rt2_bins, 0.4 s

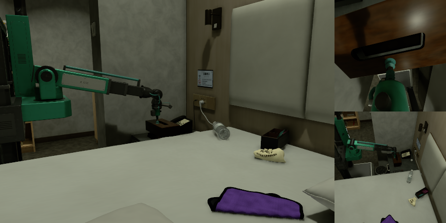R 683 -72 618, 2 0 -100, 0 -100 0, 0. Camera -47 -1568 1007, 47 87 -18, 88 -48 -1

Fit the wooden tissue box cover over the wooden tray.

0 128 129 116 128 128 128 255
